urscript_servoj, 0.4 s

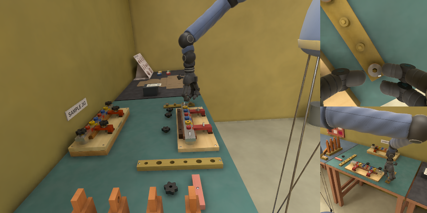R joints 85 69 -119 111 -58 -14 -114, 560 -498 41, 0 0 -100, -46 -89 0, 22, tips 0 -23 158, 15 21 160, -15 21 160. Torso joints 877. Camera 511 585 426, 21 -91 -36, -98 -19 -9
servoj([1.4883, 1.2093, -2.0846, 1.9448, -1.0196, -0.2397, -1.9863])
rq_move(218)
set_thumb([0.000, -0.023, 0.158])
set_index([0.015, 0.021, 0.160])
set_middle([-0.015, 0.021, 0.160])
set_torso([0.877])

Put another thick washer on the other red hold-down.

servoj([1.4565, 1.1921, -2.0880, 1.9219, -0.9908, -0.2525, -1.9947])
rq_move(233)
set_thumb([0.000, -0.018, 0.158])
set_index([0.015, 0.016, 0.160])
set_middle([-0.015, 0.017, 0.160])
